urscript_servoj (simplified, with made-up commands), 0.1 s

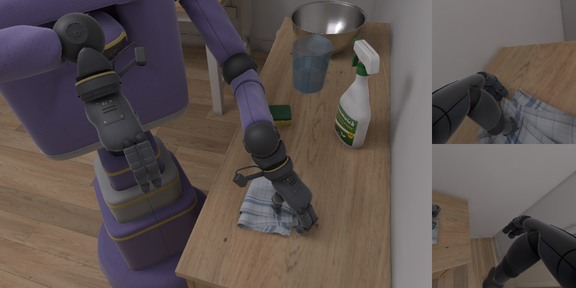R joints 101 14 -93 101 -121 86 -91, 504 0 1093, 0 0 -100, 100 0 0, 83, tips 17 -11 104, 26 92 107, 7 92 107. L joints 31 18 -27 82 2 -76 46, 569 260 821, -6 0 -100, -92 -38 6, 46, tips 17 -9 106, 26 -71 106, 7 -71 106. Torso joints 389. Camera 913 -23 1492, -67 25 -70, 44 89 -9
right: servoj([1.7698, 0.2490, -1.6186, 1.7629, -2.1032, 1.5019, -1.5950])
right: rq_move(0)
right: set_thumb([0.017, -0.011, 0.104])
right: set_index([0.026, 0.092, 0.107])
right: set_middle([0.007, 0.092, 0.107])
left: servoj([0.5429, 0.3090, -0.4650, 1.4266, 0.0376, -1.3195, 0.7977])
left: rq_move(112)
left: set_thumb([0.017, -0.009, 0.106])
left: set_index([0.026, -0.071, 0.106])
left: set_middle([0.007, -0.071, 0.106])
set_torso([0.389])

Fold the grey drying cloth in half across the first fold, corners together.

left: servoj([0.5336, 0.3120, -0.4662, 1.4420, 0.0294, -1.3210, 0.8034])
left: rq_move(142)
left: set_thumb([0.017, -0.014, 0.106])
left: set_index([0.026, -0.066, 0.106])
left: set_middle([0.007, -0.066, 0.106])
